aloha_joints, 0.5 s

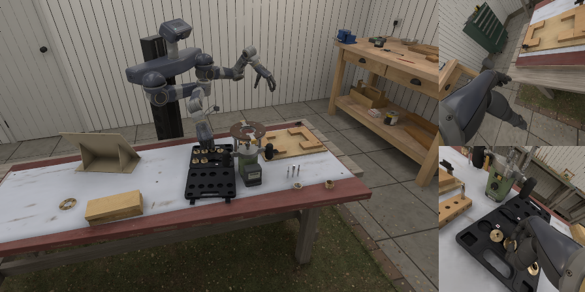R joints -68 82 92 124 -61 -57 -19, 453 -227 37, 15 9 -98, 76 -64 6, 2, tips 18 34 106, 19 57 107, 6 45 63, -10 43 56, -22 42 51. L joints 75 77 -50 111 72 -98 24, 438 344 164, 0 0 -100, -100 0 0, 96, tips 15 12 123, 21 -106 124, 4 -106 125, -13 -107 122, -28 -104 102. Torso joints 412. Base. Camera 1156 -1069 774, -51 66 -55, 81 58 -6
[1.304, 1.350, -0.880, 1.933, 1.264, -1.713, 0.414, 1.00, 0.015, 0.012, 0.123, 0.021, -0.106, 0.124, 0.004, -0.106, 0.125, -0.013, -0.107, 0.122, -0.028, -0.104, 0.102, -1.194, 1.440, 1.600, 2.169, -1.073, -0.987, -0.326, 0.02, 0.018, 0.034, 0.106, 0.019, 0.057, 0.107, 0.006, 0.045, 0.063, -0.010, 0.043, 0.056, -0.022, 0.042, 0.051, 0.412, 0.000, 0.000, 0.000]

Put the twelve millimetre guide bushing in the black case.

[1.304, 1.350, -0.880, 1.933, 1.264, -1.713, 0.414, 1.00, 0.015, 0.012, 0.123, 0.021, -0.106, 0.124, 0.004, -0.106, 0.125, -0.013, -0.107, 0.122, -0.028, -0.104, 0.102, -1.196, 1.417, 1.620, 2.170, -1.061, -0.979, -0.330, 0.00, 0.018, 0.042, 0.102, 0.020, 0.048, 0.102, 0.006, 0.045, 0.064, -0.010, 0.043, 0.056, -0.021, 0.042, 0.051, 0.413, 0.000, 0.000, 0.000]
